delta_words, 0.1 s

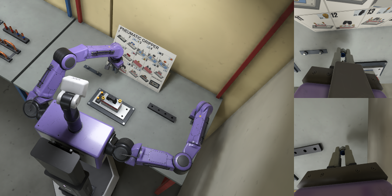R 486 1453 591, 1 100 0, 86 -1 -51, 17. L -14 1454 939, 0 100 -1, 71 -1 -70, 17. Base. Camera 1547, 12 88 45, 99 -13 0

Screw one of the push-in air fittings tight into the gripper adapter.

R left 68 up 13 away 16 ccw 33 tipleft 1 close 17 L left 16 up 5 away 30 tipaway 0 close 17 B500500500
